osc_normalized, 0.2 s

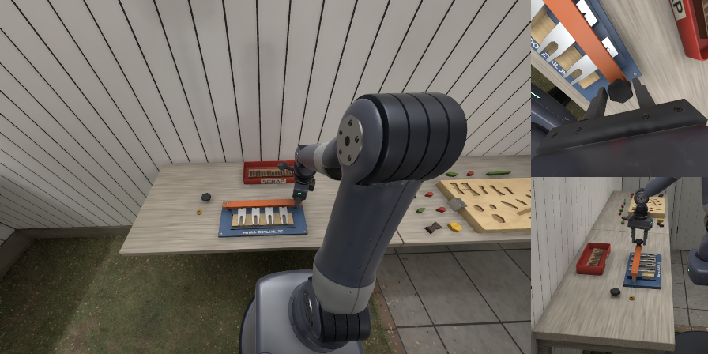R 422 5 88, 0 0 -100, 95 -30 0, 48. Base. Camera 19 151 673, 66 -2 -75, -4 -100 0

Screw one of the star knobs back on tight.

[-0.003, -0.003, 0.004, -0.002, 0.001, 0.710, 0.13, 0.000, 0.000, 0.000]
